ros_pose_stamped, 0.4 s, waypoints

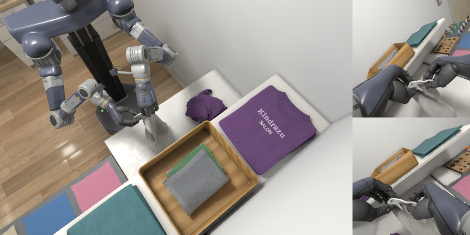R 570 -18 407, 44 80 -40, 83 -54 -16, 0, tips 16 43 123, 21 57 125, 4 55 125, -12 51 122, -28 53 109. L 582 19 443, 16 -7 -99, -89 42 -17, 3, tips 15 -42 122, 20 -59 125, 4 -60 124, -12 -56 122, -28 -58 109. Base. Camera 959 -88 1286, -30 21 -93, 58 81 0
right_pose: {position: {x: 0.5696, y: -0.0184, z: 0.4073}, orientation: {x: -0.753, y: -0.361, z: -0.448, w: 0.319}}
right_gripper: {position: 0.0000}
right_thumb: {thumb_x: 0.0159, thumb_y: 0.0431, thumb_z: 0.1227}
right_index: {index_x: 0.0213, index_y: 0.0566, index_z: 0.1254}
right_middle: {middle_x: 0.0044, middle_y: 0.0551, middle_z: 0.1245}
right_ring: {ring_x: -0.0123, ring_y: 0.0510, ring_z: 0.1219}
right_little: {little_x: -0.0279, little_y: 0.0531, little_z: 0.1089}
left_pose: {position: {x: 0.5816, y: 0.0192, z: 0.4426}, orientation: {x: -0.536, y: 0.840, z: -0.072, w: 0.047}}
left_gripper: {position: 0.0031}
left_thumb: {thumb_x: 0.0154, thumb_y: -0.0415, thumb_z: 0.1219}
left_index: {index_x: 0.0205, index_y: -0.0591, index_z: 0.1252}
left_middle: {middle_x: 0.0044, middle_y: -0.0601, middle_z: 0.1244}
left_ring: {ring_x: -0.0121, ring_y: -0.0560, ring_z: 0.1220}
left_little: {little_x: -0.0278, little_y: -0.0580, little_z: 0.1093}
base: {forward: 0.0000, left: 0.0000, turn_left: 0.000}

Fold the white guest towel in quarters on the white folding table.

right_thumb: {thumb_x: 0.0177, thumb_y: 0.0592, thumb_z: 0.1156}
right_index: {index_x: 0.0199, index_y: 0.0459, index_z: 0.1210}
right_middle: {middle_x: 0.0046, middle_y: 0.0516, middle_z: 0.1231}
right_ring: {ring_x: -0.0123, ring_y: 0.0508, ring_z: 0.1218}
right_little: {little_x: -0.0279, little_y: 0.0530, little_z: 0.1089}
left_pose: {position: {x: 0.5817, y: 0.0191, z: 0.4428}, orientation: {x: -0.536, y: 0.840, z: -0.072, w: 0.047}}
left_gripper: {position: 0.0155}
left_thumb: {thumb_x: 0.0151, thumb_y: -0.0305, thumb_z: 0.1244}
left_index: {index_x: 0.0206, index_y: -0.0623, index_z: 0.1253}
left_middle: {middle_x: 0.0044, middle_y: -0.0617, middle_z: 0.1251}
left_ring: {ring_x: -0.0121, ring_y: -0.0633, ring_z: 0.1220}
left_little: {little_x: -0.0278, little_y: -0.0654, little_z: 0.1093}
base: {forward: 0.0002, left: 0.0000, turn_left: 0.000}
